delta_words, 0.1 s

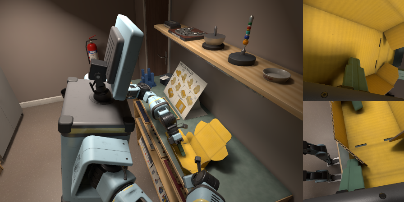R 156 825 558, -18 76 62, 96 1 26, 0. L 151 831 711, 38 73 -56, 13 -65 -75, 0. Base. Camera 848, -2 55 83, 100 3 0

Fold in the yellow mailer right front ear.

R right 13 down 1 away 18 tipaway 0 L left 1 down 14 away 3 tipaway 1 tipleft 1 B500500500
